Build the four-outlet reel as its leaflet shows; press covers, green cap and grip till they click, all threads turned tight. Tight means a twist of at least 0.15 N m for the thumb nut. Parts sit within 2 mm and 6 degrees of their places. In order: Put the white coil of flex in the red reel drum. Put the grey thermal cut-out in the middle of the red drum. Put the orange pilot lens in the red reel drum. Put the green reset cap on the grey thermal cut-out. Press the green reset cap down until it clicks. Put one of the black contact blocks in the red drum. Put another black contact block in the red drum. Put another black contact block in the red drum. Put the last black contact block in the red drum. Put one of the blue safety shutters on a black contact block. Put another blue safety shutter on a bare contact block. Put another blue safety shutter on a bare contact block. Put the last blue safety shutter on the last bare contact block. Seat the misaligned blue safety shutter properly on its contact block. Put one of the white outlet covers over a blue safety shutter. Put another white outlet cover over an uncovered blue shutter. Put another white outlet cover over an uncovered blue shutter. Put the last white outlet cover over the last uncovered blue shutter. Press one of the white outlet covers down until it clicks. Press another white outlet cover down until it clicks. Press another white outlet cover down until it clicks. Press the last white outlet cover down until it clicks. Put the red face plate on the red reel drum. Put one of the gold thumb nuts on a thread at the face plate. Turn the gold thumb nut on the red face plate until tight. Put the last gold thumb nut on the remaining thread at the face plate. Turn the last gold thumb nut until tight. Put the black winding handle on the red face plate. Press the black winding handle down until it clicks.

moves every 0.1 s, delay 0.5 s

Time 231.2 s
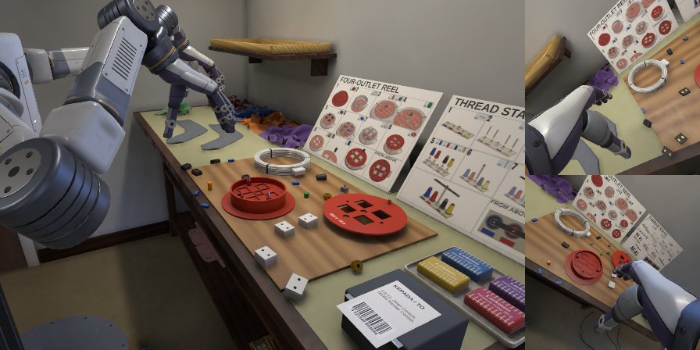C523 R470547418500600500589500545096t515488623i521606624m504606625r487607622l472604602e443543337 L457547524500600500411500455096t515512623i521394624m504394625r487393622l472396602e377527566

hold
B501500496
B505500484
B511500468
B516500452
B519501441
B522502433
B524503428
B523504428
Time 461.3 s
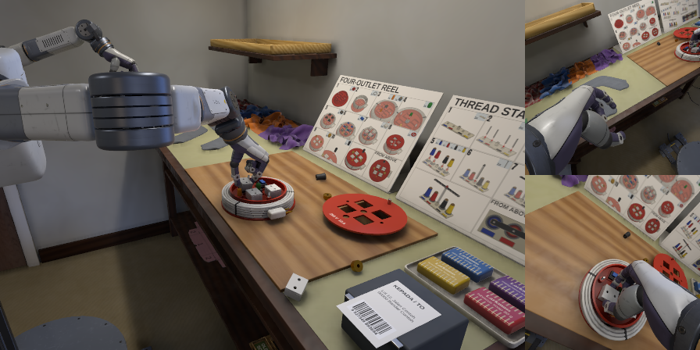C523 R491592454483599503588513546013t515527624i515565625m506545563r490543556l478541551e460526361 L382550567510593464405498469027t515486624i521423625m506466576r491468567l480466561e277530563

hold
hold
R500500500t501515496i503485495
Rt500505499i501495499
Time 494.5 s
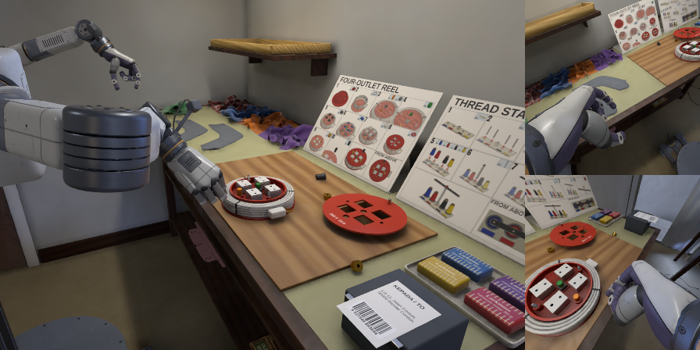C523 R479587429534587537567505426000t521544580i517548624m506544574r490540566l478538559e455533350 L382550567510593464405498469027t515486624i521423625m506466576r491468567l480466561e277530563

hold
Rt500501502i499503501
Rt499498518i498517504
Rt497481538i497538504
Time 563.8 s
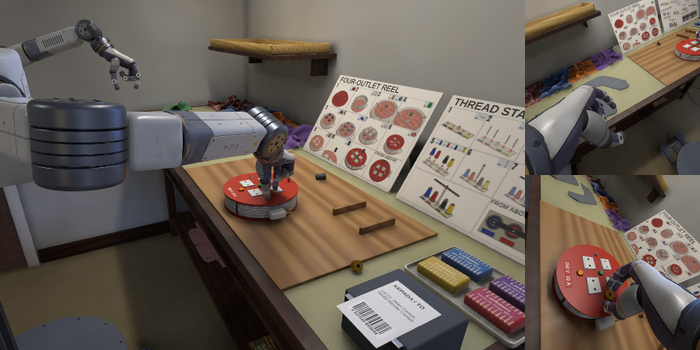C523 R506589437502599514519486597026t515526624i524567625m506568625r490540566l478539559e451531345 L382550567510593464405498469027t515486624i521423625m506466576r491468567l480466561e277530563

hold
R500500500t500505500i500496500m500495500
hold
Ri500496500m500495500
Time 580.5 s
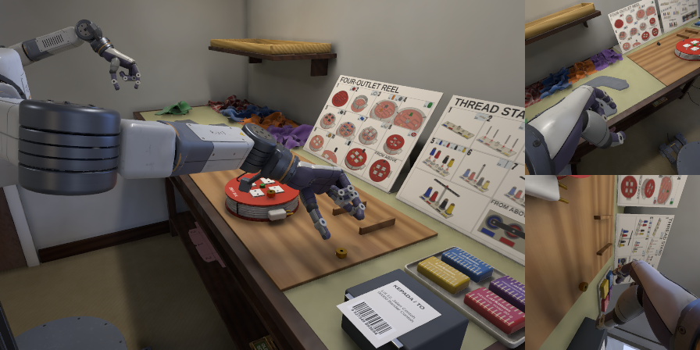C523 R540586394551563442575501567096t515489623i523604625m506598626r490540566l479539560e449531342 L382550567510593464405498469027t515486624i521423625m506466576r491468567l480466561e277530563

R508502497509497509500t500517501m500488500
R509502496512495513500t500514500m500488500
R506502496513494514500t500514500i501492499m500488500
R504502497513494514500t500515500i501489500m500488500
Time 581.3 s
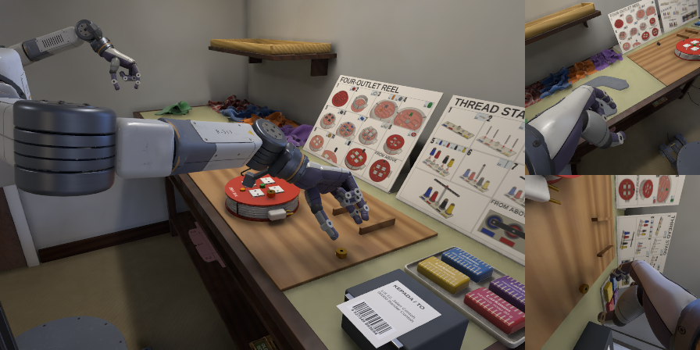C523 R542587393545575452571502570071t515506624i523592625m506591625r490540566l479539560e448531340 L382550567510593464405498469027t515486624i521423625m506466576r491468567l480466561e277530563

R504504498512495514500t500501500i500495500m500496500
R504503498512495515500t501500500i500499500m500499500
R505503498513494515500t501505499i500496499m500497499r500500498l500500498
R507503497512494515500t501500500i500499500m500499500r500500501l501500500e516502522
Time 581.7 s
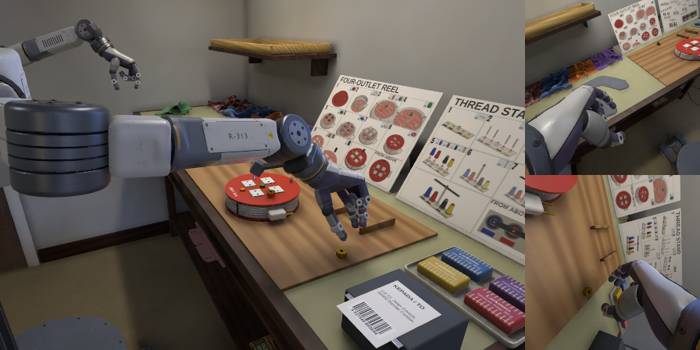C523 R543589393533589469566502575040t515522624i524577626m506576625r490540566l479539560e448531341 L382550567510593464405498469027t515486624i521423625m506466576r491468567l480466561e277530563

R510503496511495515500t500504500i500497500m500498500r500500499l500500499
R508502499508496510500t500499500i500501500m500500501r500500501l500500501
R504501500t500505499i500498499m500498499r500500499l500500499
Rt499499500i500501500m500501500r500500501l500500501
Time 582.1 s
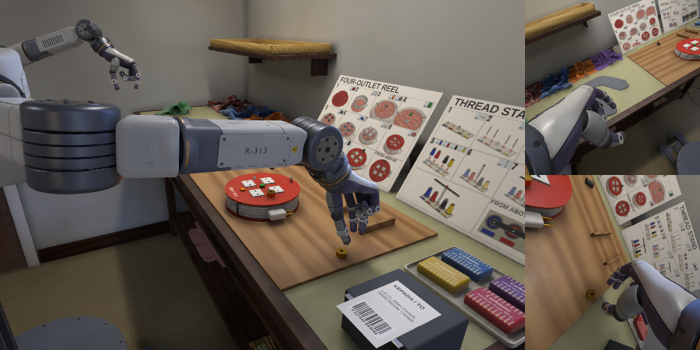C523 R544590392516598486560502580034t515522624i524571626m506571625r490540566l479539560e451532345 L382550567510593464405498469027t515486624i521423625m506466576r491468567l480466561e277530563

hold
Ri500501501
hold
hold
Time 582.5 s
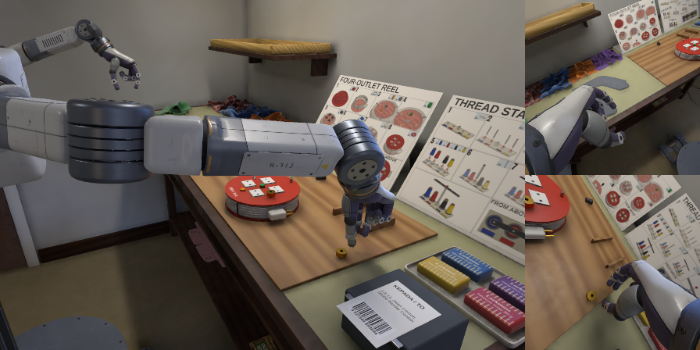C523 R547592392500600500555500584030t516525624i524570625m506569625r490540565l478539559e457533353 L383550568510593464405498469027t515486624i521423625m506466576r491468567l480466561e277530563

hold
R493505501
R487511502
R484516503
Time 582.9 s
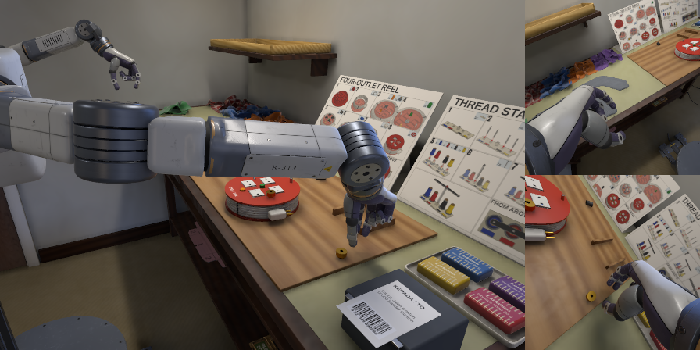C523 R547591392500600500555500584031t515524624i524570626m506570625r490540566l478539560e457533353 L382550567510593464405498469027t515486624i521423625m506466576r491468567l480466561e277530563

R485517503
R490517502
R496516500
R499510500
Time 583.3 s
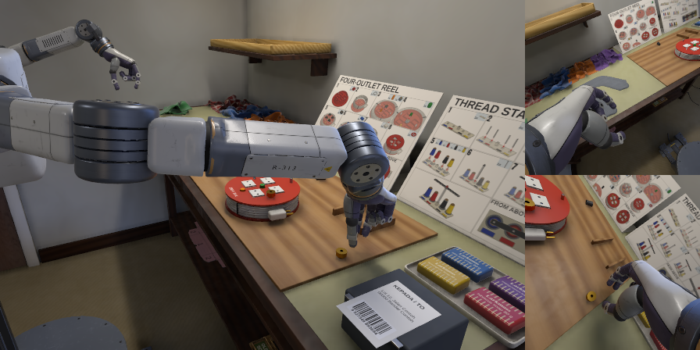C523 R545593392500600500555500584031t515524624i524570626m506570625r490540566l478539560e456533351 L382550568510593464405498469027t515486624i521423625m506466576r491468567l480466561e277530563

hold
hold
hold
hold
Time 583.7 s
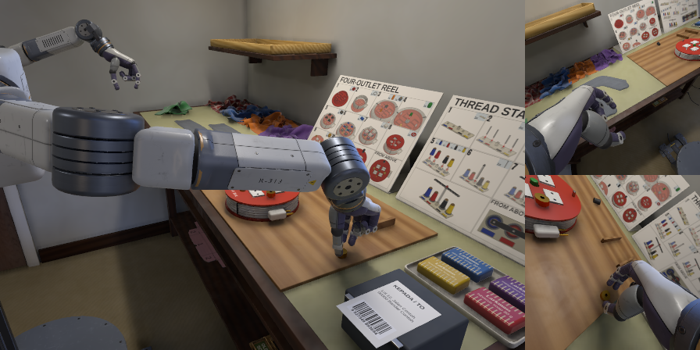C523 R540599393500600500555500584031t515524624i524570626m506570625r490540566l478539560e453535348 L382550567510593464405498469027t515486624i521423625m506466576r491468567l480466561e277530563

Rt500504500i500494499m500495500
hold
Ri500494500m500495500
Rt500503500i500496500m500495500
Rt500503500i500496500m500495500
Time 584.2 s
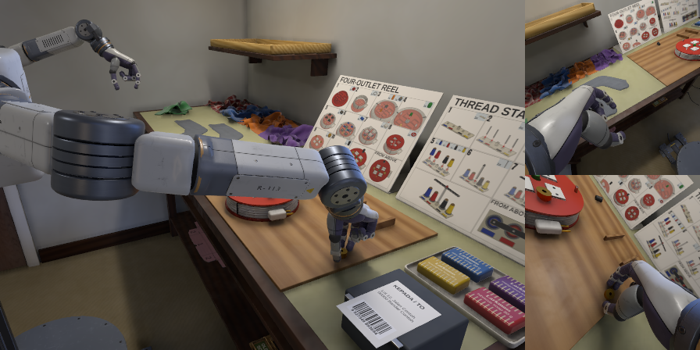C523 R540601393500600500555500584031t515524624i524570626m506570625r490540566l478539560e453535348 L382550567510593464405498469027t515486624i521423625m506466576r491468567l480466561e277530563

Ri500495500m500495500
Rt500503500i500496500m500495500
Rt500499500i500495500m500501500
Rt500503499i499499499m500499499l501500499
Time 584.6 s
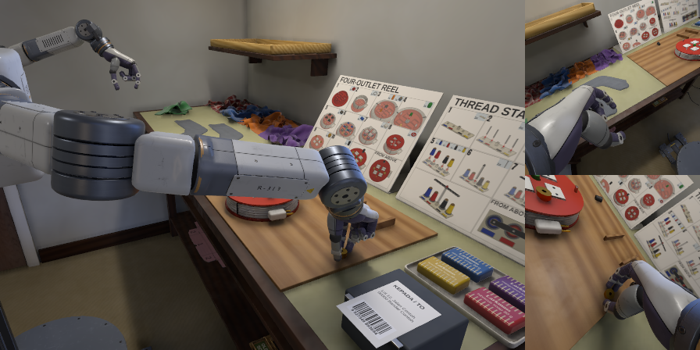C523 R540601393500600500555500584021t515528624i524564625m506564625r490540566l478539560e453535348 L382550567510593464405498469027t515486624i521423625m506466576r491468567l480466561e277530563

Rt501508498i499498499m500497498r500500498l501500498
R500499500t501510498m500496498r500500497l501500497
R500492500t501507499m500497499
R500483500m500496499r500500497l500500497
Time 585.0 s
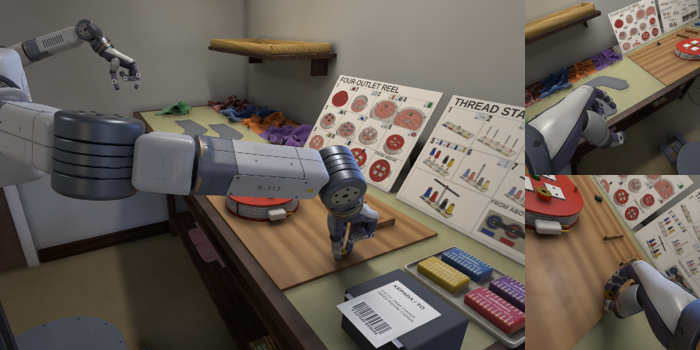C523 R540601393500600500555500584016t515529624i524559626m506561626r490540566l478539560e453535348 L382550567510593464405498469027t515486624i521423625m506466576r491468567l480466561e277530563

R500470501r500500497
R499462502l500500498e499486498
R494462510501496501500r500500497l501501498
R488471518500490501500
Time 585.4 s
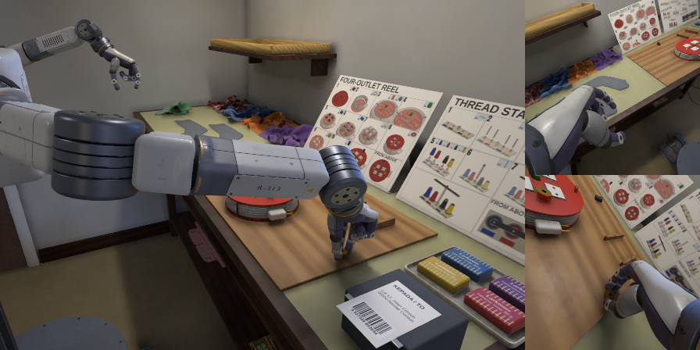C523 R540600393500600500555500584015t515531624i524560625m506561625r490540564l479539557e453535347 L382550567510593464405498469027t515486624i521423625m506466576r491468567l480466561e277530563

R482484528500485500500
R479493533500482500500r500501498l500501498
R477499536500480500500
R477500537500480500500
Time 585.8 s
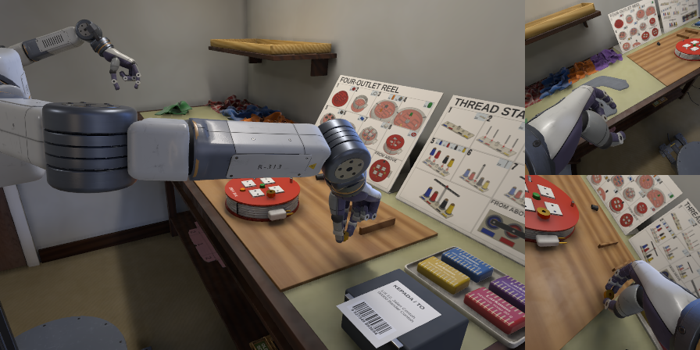C523 R540587394500600500554500584015t515530624i524560625m506561625r490540561l479540555e452531346 L382550567510593464405498469027t515486624i521423625m506466576r491468567l480466561e277530563

R477500538500480500500r499502499e508497512
R477500537500480501500e507496513
R477500537500480501500e508496515
R476500537500480501500
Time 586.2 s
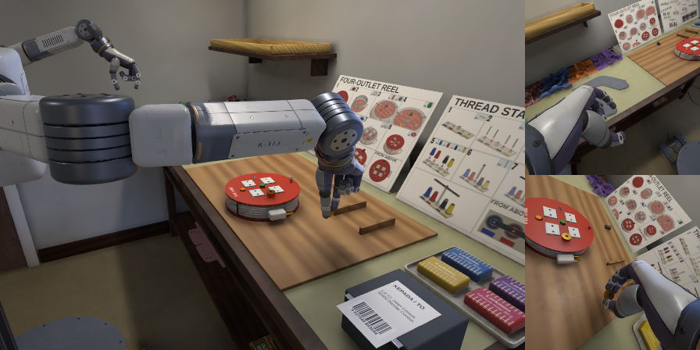C523 R532583406500600500533500594015t515530624i524560625m506561625r490541558l479541552e453530348 L382550567510593464405498469027t515486624i521423625m506466576r491468567l480466561e277530563

R477500537500480500500
R477500537501480500500
R477500537501480500500
R477500536500481501500e510497523
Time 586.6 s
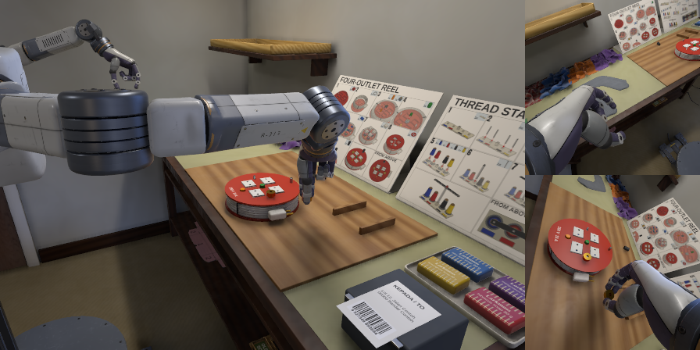C523 R523583420500600500507500600015t515530624i524560625m506561625r490542557l479541552e457529353 L382550567510593464405498469027t515486624i521423625m506466576r491468567l480466561e277530563

R476500537500481500500
R476500537500480500500
R476500537500480500500
R477500536500480501500
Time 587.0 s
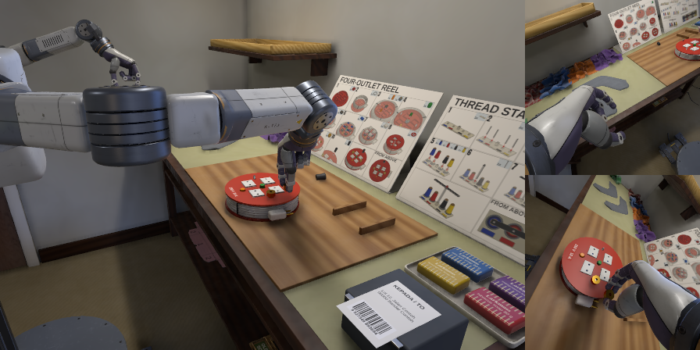C523 R514583435500600500480500598015t515530624i524560625m506561625r490542557l479541552e460529360 L382550567510593464405498469027t515486624i521423625m506466576r491468567l480466561e277530563

R479500534500481500500e509498532
R481502531500482500500e507497531
R485506523500487500500
R490511514t499506498
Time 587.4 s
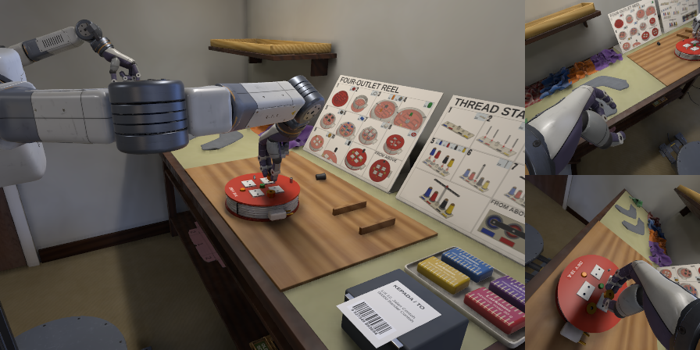C523 R505583449500600500455500589015t515530624i524560625m506561625r490542557l479541552e465529370 L382550567510593464405498469027t515486624i521423625m506466576r491468567l480466561e277530563

R497509506
R499504502501500500500
R500500500
hold
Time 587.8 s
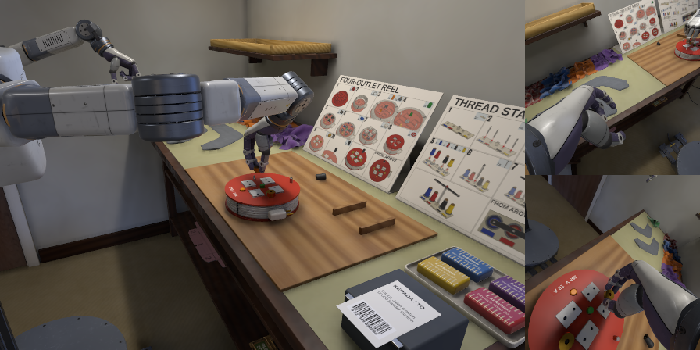C523 R497584461500600499435500576015t515530624i524560625m506561625r490542557l479541552e467529382 L382550568510593464405498469027t515486624i521423625m506466576r491468567l480466561e277530563

Rt501507498
hold
Rr500500499l500500499
Rm500495498
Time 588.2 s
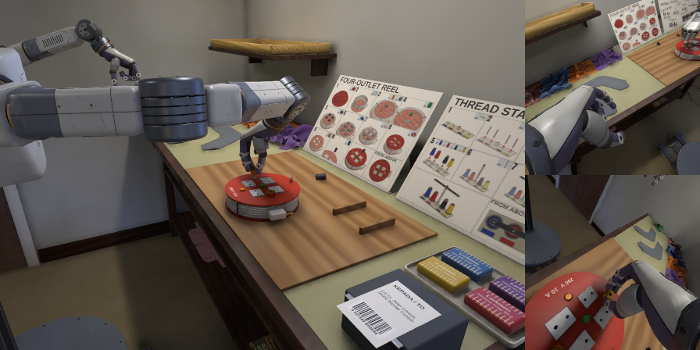C523 R496586463500600500434500575015t514530624i524560625m506561626r490542557l479541552e468530383 L382550567510593464405498469027t515486624i521423625m506466576r491468567l480466561e277530563

Rt500507498
Rt500508498i500497499r500501499l500501500
hold
R500501500
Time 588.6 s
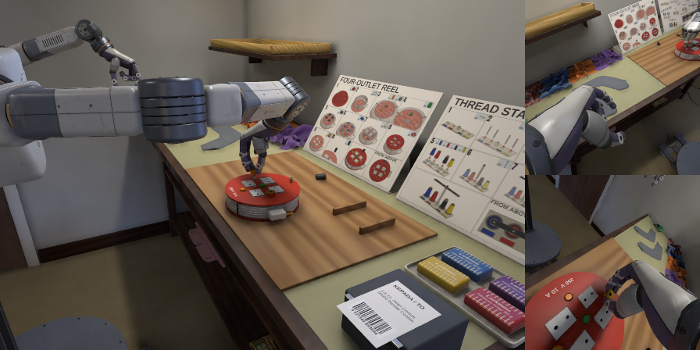C523 R496586463500600500434500575015t515530624i524560625m506561626r490542557l478541552e468530383 L382550567510593464405498469027t515486624i521423625m506466576r491468567l480466561e277530563

R499503501500500499500
R499504501t501509498
R500503501m499494497
R500502500
R500502501
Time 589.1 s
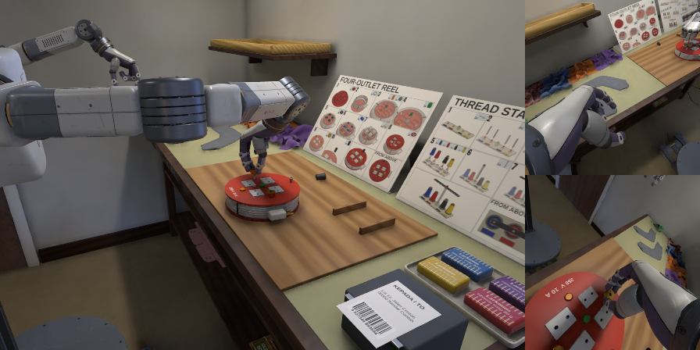C523 R496586463500600500434500575015t515530624i524559625m507561626r490543556l478542551e468530383 L382550567510593464405498469027t515486624i521423625m506466576r491468567l480466561e277530563

R500502500
R500502500
R500503500
R500503500
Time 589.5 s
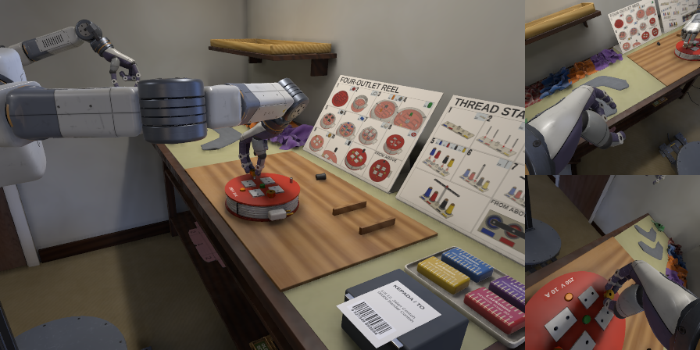C523 R496587463500600500434500575014t515531624i524559625m506560625r490543556l478542551e468530383 L382550567510593464405498469027t515486624i521423625m506466576r491468567l480466561e277530563

hold
hold
hold
hold
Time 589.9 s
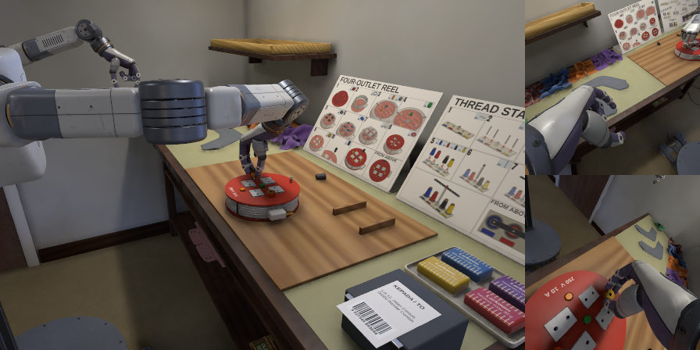C523 R496588463500600500434500575014t515530624i524559625m506560625r490543556l478542551e468531383 L382550567510593464405498469027t515486624i521423625m506466576r491468567l480466561e277530563

R500501501500522500500
R500501501500544500500e491491462
R500500500500555500500m500496499
R500500500500554500500e488477468
R501501501501548500500e490472481
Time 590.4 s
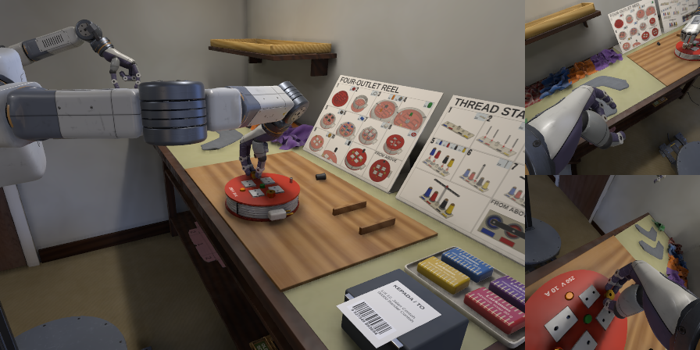C523 R496589463500600500434500575014t515530624i524559625m506560625r490543556l478542551e468531383 L382550567510593464405498469027t515486624i521423625m506466576r491468567l480466561e277530563

R501501501501541500500
R500500501501536500500
R500501501500535500500e496480501
R500501501500535500500e499494501
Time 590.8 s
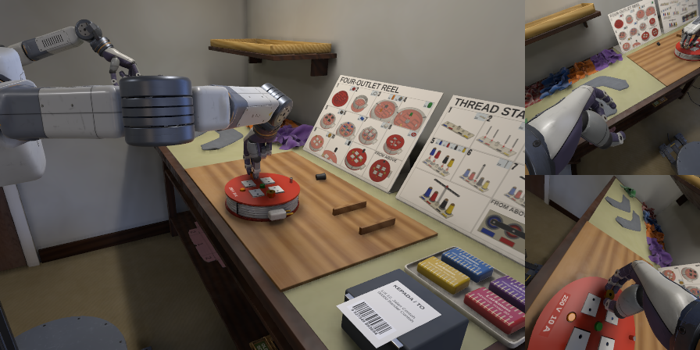C523 R496589463500600499491501600014t514531624i524559625m506561625r490543556l478542551e464526369 L382550567510593464405498469027t515486624i521423625m506466576r491468567l480466561e277530563

R501501500499536500500e503508503
R502501500500537500500e506519505
R502501500500545500500e509522514
R502501500500553500500
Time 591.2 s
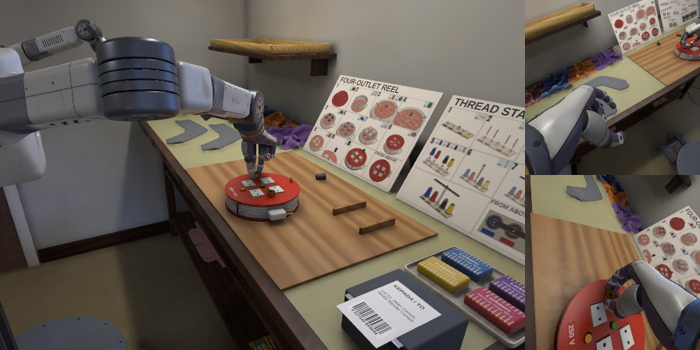C523 R496589463500600500541500591014t514531624i524559625m506561625r490543556l478542551e461516367 L382550567510593464405498469027t515486624i521423625m506466576r491468567l480466561e277530563

R502501500500559500500
R502501500500561500500e511497551
R502501499500562500500
R501501499499561500500e505494556
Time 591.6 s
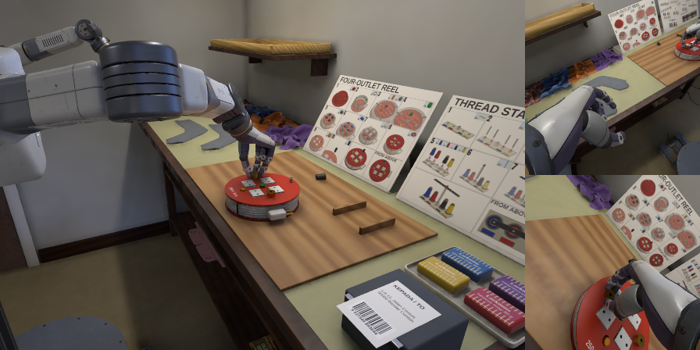C523 R497589463500600499580500560014t514531624i524559625m506561625r490543556l478542551e463521369 L382550567510593464405498469027t515486624i521423625m506466576r491468567l480466561e277530563

R501501498499561501500t503510498m500495498
R501501498499560501500e500502551
R500501498499561501500e497499549
R500501498499560501500e493490548
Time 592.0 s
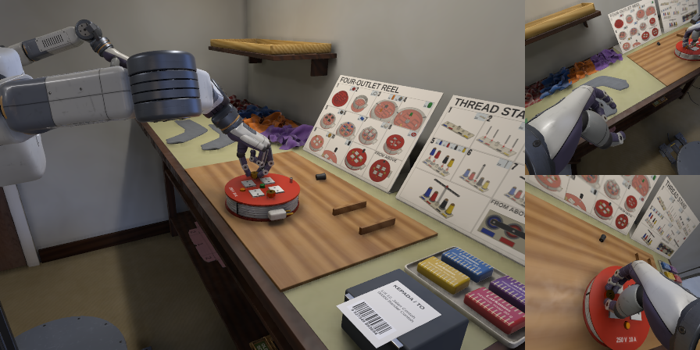C523 R497589463500600501599500486014t514530624i524558625m506560625r490543556l478542551e467521385 L382550567510593464405498469027t515486624i521423625m506466576r491468567l480466561e277530563

R500501499499560501500e491492543
R499501499499558501500e492499535
R499501499500541501500
R500501499
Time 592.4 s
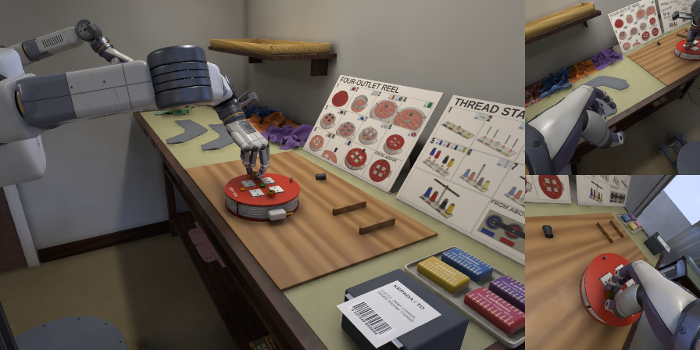C523 R497589463500600501559501419014t514530624i524558625m506560625r490543556l478542551e467521404 L382550568510593464405498469027t515486624i521423625m506466576r491468567l480466561e277530563

R500501499500505501500
hold
hold
R500501499500504501500t502506499i500499500m500497499e499499502
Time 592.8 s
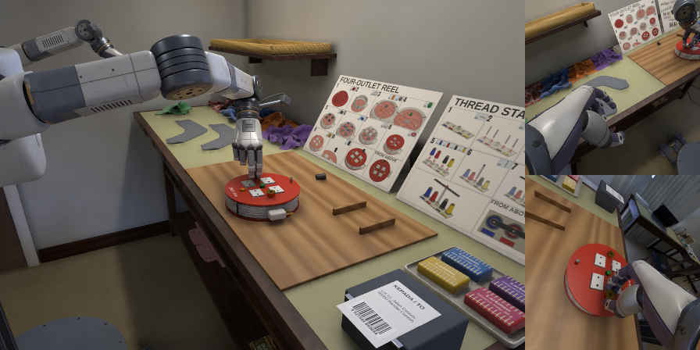C523 R497589463501600500491500400014t515530624i524559625m506560625r490543556l478542551e465519418 L382550568510593464405498469027t515486624i521423625m506466576r491468567l480466561e277530563

R500501499500506501500t500501500i500499500m500499500e498497504
R500501499500502501500t500498500i500502500m500502500
R500501500500493501500t500496500i500505500m500504500e498492500
R500501500500473501500t501496500i500508500m500507500r500499502l500499501
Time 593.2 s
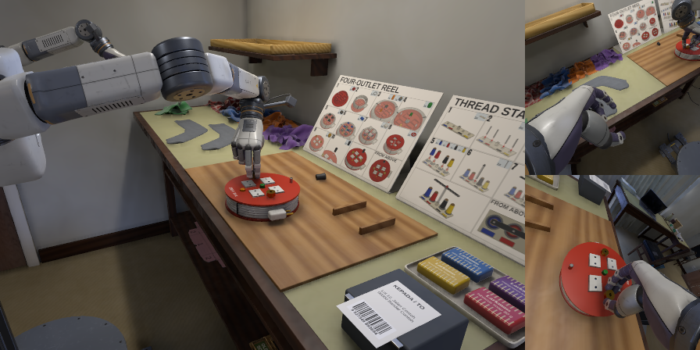C523 R497589463501600500487500401014t515530624i524558625m506560625r490543556l478542551e465520418 L382550568510593464405498469027t515486624i521423625m506466576r491468567l480466561e277530563

R500499500500454500500t501497499r500498503l501498503
R499499500500442500500t500500499r500497504l501498506
R499498501501439500500t500501500r500499506l500499504
R499499501500440500500i500501500r500500504l500500502
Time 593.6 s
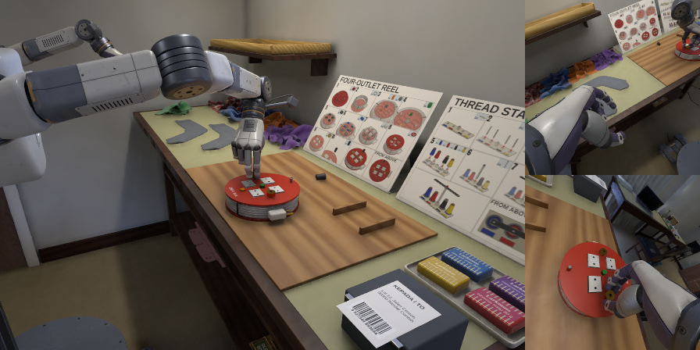C523 R497589463500600500486500401019t514527625i524560625m506562625r490543556l478542551e464518419 L382550568510593464405498469027t515486624i521423625m506466576r491468567l480466561e277530563

R499499500500441500500r500500504l500500502
R499500500500441500500
R499499500500440500500r500500502
R500500500500440500500r500500502l501500501e498512440
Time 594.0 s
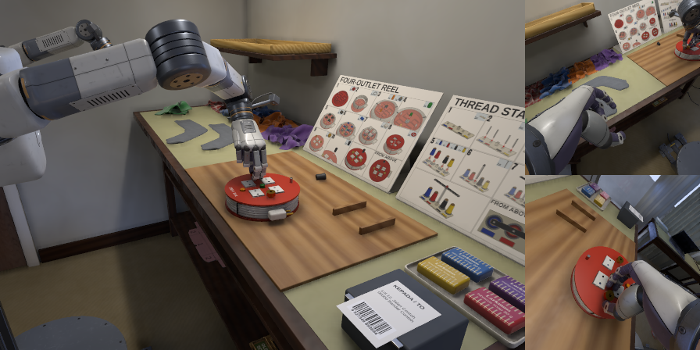C523 R497589463500600500552500415027t515525624i524566625m506567625r490540561l478540556e465512410 L382550567510593464405498469027t515486624i521423625m506466576r491468567l480466561e277530563

R500500499501440500500
R501500499501443500500l501500501
R501499499501446500500l500499501
R500500500500452501500e493506472
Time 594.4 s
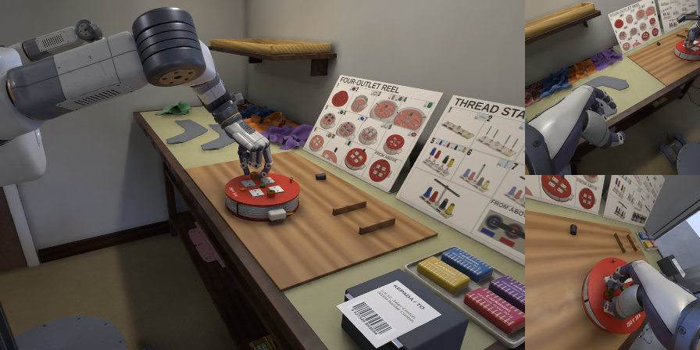C523 R496589463500600499598500478026t515526625i524567625m506567625r490540565l478540558e465510391 L382550568510593464405498469027t515486624i521423625m506466576r491468567l480466561e277530563

R501501500500458501500
R502500500501462500500
R502500500501463500500e500519489
R501500500501463500500e503530493
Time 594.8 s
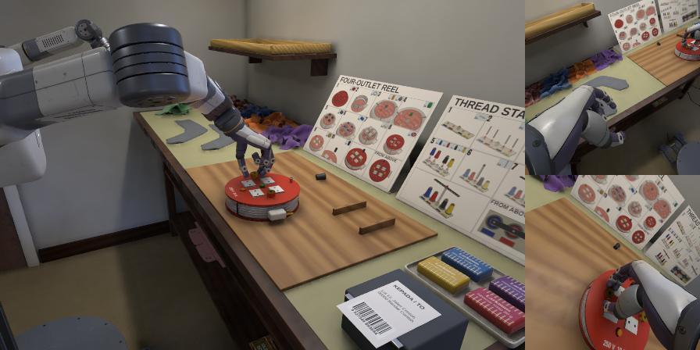C523 R496589463500600499585500553026t515526625i524567625m506567625r490540566l479540559e463515371 L382550567510593464405498469027t515486624i521423625m506466576r491468567l480466561e277530563

R501500500500462500500e505535499
R501501499500460500500
R500501500500456500500
R500500501500452500500
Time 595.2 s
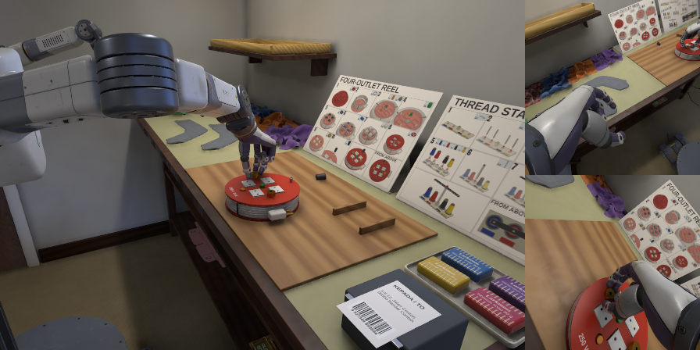C523 R496589463500600499545501589026t515526625i524567625m506567625r490540566l478539559e461519365 L382550567510593464405498469027t515486624i521423625m506466576r491468567l480466561e277530563

R500500501500446500500e512514539
R500501501500443500500
R500501501500440500500e510506559
R500501501500439500500
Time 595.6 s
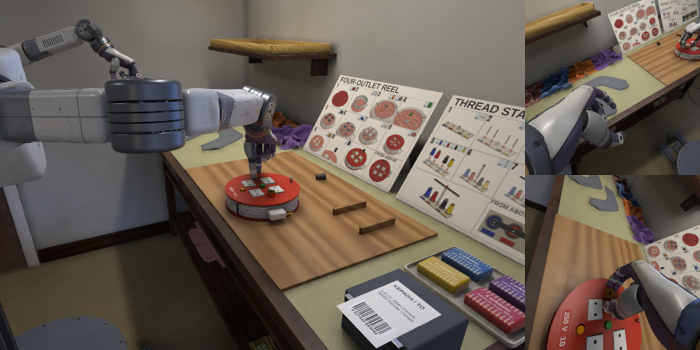C523 R497589463500600499494501600026t515526625i524567625m506567625r490540566l478539559e464530367 L382550567510593464405498469027t515486624i521423625m506466576r491468567l480466561e277530563

R500500501500439500500e502500566
R500501501499439500500
R500501500499439499500
R500501500499441499500e491488551 Le500500500
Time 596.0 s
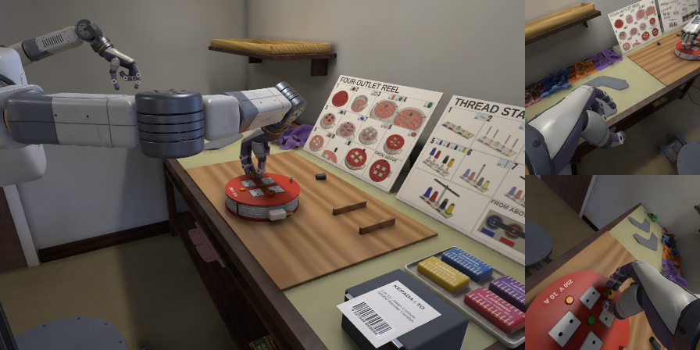C523 R497589463500600500428500570026t515526625i524567625m506567625r490540566l478539559e468535385 L382550567510593464405498469027t515486624i521423625m506466576r491468567l480466561e277530563

R501500500498457499500
R502499499498479498500
hold
hold
